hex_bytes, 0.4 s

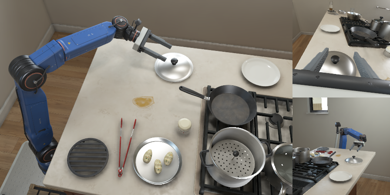R 91 988 968, 89 34 -32, -33 0 -94, 85. Camera 2017, -1 82 57, 100 1 0

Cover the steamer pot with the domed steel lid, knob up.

6D47327D88028227FE56A
